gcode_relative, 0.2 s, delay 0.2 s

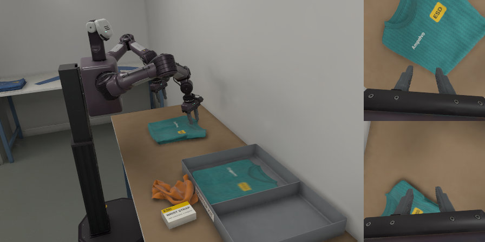R 516 -149 971, 17 0 -99, -84 -52 -14, 45. L 413 170 1011, 17 0 -98, -84 -52 -15, 45. Base. Camera 13 -1600 1645, 26 88 -40, 95 -30 -5

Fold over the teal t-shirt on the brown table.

T1 G91 G1 X9.3 Y8.3 Z-9.4 A-1.3 B0.5 C7.8 S44.7
T2 G91 G1 X-1.8 Y3.9 Z-0.5 A-1.4 B0.2 C7.9 S45.4
